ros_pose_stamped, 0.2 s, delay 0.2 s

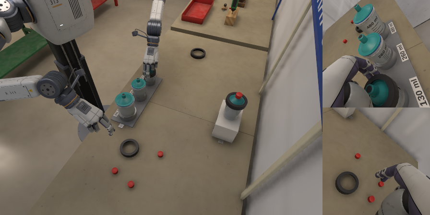R 579 -250 1093, 0 0 -100, 96 29 0, 96, tips 15 -10 124, 24 104 125, 6 105 126, -9 40 66, -21 39 59. L 429 187 995, 0 0 -100, -49 87 0, 66, tips 15 -5 124, 23 -85 125, 6 -86 125, -10 -41 57, -22 -41 52. Base. Camera 1038 -412 1731, -41 47 -78, 76 65 -1
right_pose: {position: {x: 0.5788, y: -0.2505, z: 1.0934}, orientation: {x: 0.594, y: 0.804, z: 0.000, w: 0.001}}
right_gripper: {position: 0.0960}
right_thumb: {thumb_x: 0.0153, thumb_y: -0.0105, thumb_z: 0.1236}
right_index: {index_x: 0.0236, index_y: 0.1044, index_z: 0.1248}
right_middle: {middle_x: 0.0060, middle_y: 0.1047, middle_z: 0.1257}
right_ring: {ring_x: -0.0095, ring_y: 0.0402, ring_z: 0.0662}
right_little: {little_x: -0.0214, little_y: 0.0393, little_z: 0.0592}
left_pose: {position: {x: 0.4293, y: 0.1868, z: 0.9951}, orientation: {x: -0.253, y: 0.968, z: 0.002, w: 0.003}}
left_gripper: {position: 0.0656}
left_thumb: {thumb_x: 0.0150, thumb_y: -0.0050, thumb_z: 0.1243}
left_index: {index_x: 0.0235, index_y: -0.0853, index_z: 0.1253}
left_middle: {middle_x: 0.0056, middle_y: -0.0859, middle_z: 0.1247}
left_ring: {ring_x: -0.0102, ring_y: -0.0412, ring_z: 0.0568}
left_little: {little_x: -0.0216, little_y: -0.0410, little_z: 0.0519}
base: {forward: 0.0000, left: 0.0000, turn_left: 0.000}

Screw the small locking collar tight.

right_pose: {position: {x: 0.5804, y: -0.2501, z: 1.0926}, orientation: {x: 0.594, y: 0.805, z: -0.001, w: 0.000}}
right_thumb: {thumb_x: 0.0153, thumb_y: -0.0109, thumb_z: 0.1238}
right_index: {index_x: 0.0233, index_y: 0.1051, index_z: 0.1248}
right_middle: {middle_x: 0.0060, middle_y: 0.1049, middle_z: 0.1257}
right_ring: {ring_x: -0.0095, ring_y: 0.0401, ring_z: 0.0658}
right_little: {little_x: -0.0212, little_y: 0.0393, little_z: 0.0591}
left_pose: {position: {x: 0.4290, y: 0.1886, z: 0.9869}, orientation: {x: 0.080, y: 0.997, z: 0.003, w: -0.003}}
left_gripper: {position: 0.0506}
left_thumb: {thumb_x: 0.0185, thumb_y: -0.0501, thumb_z: 0.1145}
left_index: {index_x: 0.0219, index_y: -0.0624, index_z: 0.1227}
left_middle: {middle_x: 0.0057, middle_y: -0.0659, middle_z: 0.1207}
left_ring: {ring_x: -0.0100, ring_y: -0.0431, ring_z: 0.0558}
left_little: {little_x: -0.0212, little_y: -0.0410, little_z: 0.0518}
